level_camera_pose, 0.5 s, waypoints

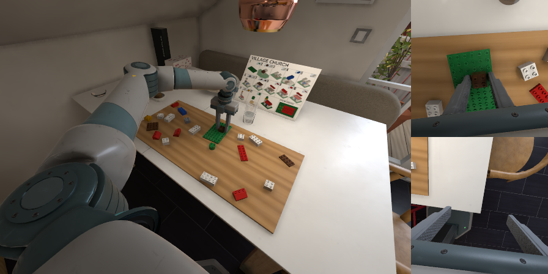R 470 245 10, 0 100 0, 78 0 -62, 128. L 89 542 644, 0 100 0, 84 0 -54, 41. Base. Head 38 43. Camera 576, 0 69 73, 100 0 0
R618561253500600500578500438128 L522636411500600500584500446041 B500500500 E500500

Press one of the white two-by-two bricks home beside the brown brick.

L516625409500600500584500446041
